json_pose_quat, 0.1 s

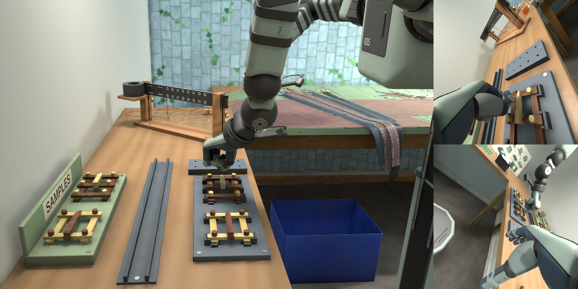R 328 -208 68, -1 0 -100, 36 93 -1, 81, tips 13 -10 103, 18 89 104, 3 90 105, -11 90 102. L 459 71 44, 13 2 -99, -68 73 -7, 0, tips 29 -55 86, 17 -35 53, 4 -34 54, -8 -32 49. Base. Camera 440 859 399, 3 -94 -34, -100 -3 1
{"right": {"position": [0.328, -0.208, 0.068], "rotation": [0.006, -0.181, -0.983, 0.002], "gripper": 0.081, "thumb": [0.013, -0.010, 0.103], "index": [0.018, 0.089, 0.104], "middle": [0.003, 0.090, 0.105], "ring": [-0.011, 0.090, 0.102]}, "left": {"position": [0.459, 0.071, 0.044], "rotation": [0.064, -0.365, 0.929, -0.015], "gripper": 0.000, "thumb": [0.029, -0.055, 0.086], "index": [0.017, -0.035, 0.053], "middle": [0.004, -0.034, 0.054], "ring": [-0.008, -0.032, 0.049]}, "base": [0.000, 0.000, 0.000]}

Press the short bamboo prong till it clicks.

{"left": {"position": [0.461, 0.073, 0.041], "rotation": [0.063, -0.292, 0.954, -0.029], "index": [0.017, -0.035, 0.054]}}
